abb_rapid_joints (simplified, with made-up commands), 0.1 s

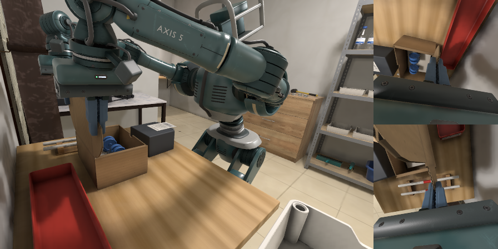R joints 109 15 -102 47 -62 92 -58, 603 -114 171, 0 21 -98, 100 0 -1, 2. L joints 101 21 -82 49 101 -99 -59, 603 153 170, 0 -21 -98, 100 0 0, 2. Torso joints 257. Base. Camera 693 504 296, -64 -70 -31, -75 66 8
T_ROB_R: MoveAbsJ [109.1,15.3,-101.8,46.6,-61.6,91.9,-58.4], v10, fine, tool0;
T_ROB_R: g_MoveTo 2.5;
T_ROB_L: MoveAbsJ [101.3,20.6,-82.5,49.0,101.2,-99.4,-58.6], v10, fine, tool0;
T_ROB_L: g_MoveTo 2.2;
Set_torso [257.0];
Set_base [0.0,0.0,0.0];

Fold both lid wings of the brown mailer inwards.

T_ROB_R: MoveAbsJ [109.3,16.0,-102.0,48.0,-61.8,90.9,-56.9], v60, fine, tool0;
T_ROB_R: g_MoveTo 4.6;
T_ROB_L: MoveAbsJ [101.3,21.0,-82.4,49.8,101.2,-99.3,-57.2], v40, fine, tool0;
T_ROB_L: g_MoveTo 2.9;
Set_base [0.1,-0.1,0.0];
